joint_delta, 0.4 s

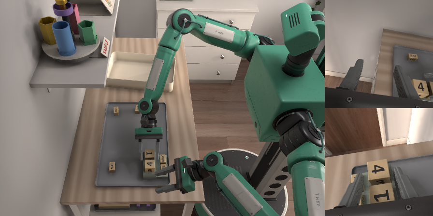R joints 112 3 -138 90 -140 -21 64, 581 162 97, -1 81 -59, 100 1 0, 54. L joints 112 75 -121 140 -156 63 87, 548 319 191, 87 2 -49, 2 -100 -1, 54. Torso joints 568. Base. Camera 583 751 1060, -5 -66 -75, -100 4 4

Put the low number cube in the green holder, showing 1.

R564593464579470459498500 L500500500500501500499500 B500500500
